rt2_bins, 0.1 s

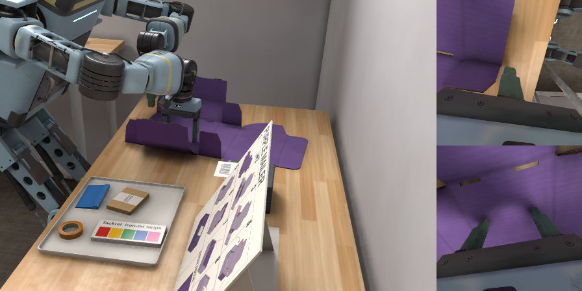R 494 -102 15, 0 0 -100, -99 12 0, 80. L 346 78 36, -1 0 -100, -99 11 1, 0. Base. Camera 815 -1403 656, -14 88 -45, 98 18 4

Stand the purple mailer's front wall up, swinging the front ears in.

0 128 128 128 128 128 128 69 133 128 134 128 128 128 255 128 128 128
